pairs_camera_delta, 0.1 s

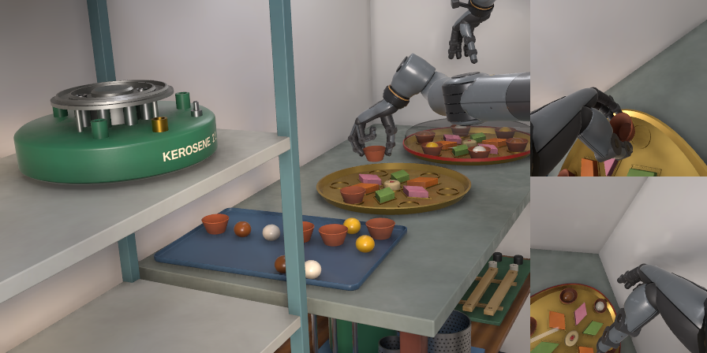R 538 -325 2089, 7 96 27, -18 -25 95, 96, tips 17 -13 122, 29 106 123, 6 107 125, -18 107 121. L 269 -67 1903, 7 96 28, 92 5 -40, 47, tips 17 -14 123, 26 -77 125, 6 -77 125, -13 -42 60. Base. Camera 568, -7 -96 -29

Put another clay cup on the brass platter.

R: position x=-1 y=+0 z=-1 | L: position x=+8 y=+6 z=+9 rotation rx=+0.7 ry=+1.3 rz=+0.7 grip=-15 thumb thumb_x=+1 thumb_y=-5 thumb_z=+0 index index_x=+0 index_y=+3 index_z=-1 middle middle_x=+0 middle_y=+3 middle_z=-1 ring ring_x=+0 ring_y=+1 ring_z=+1 | base forward=+0 left=+0 turn_left=+0.0
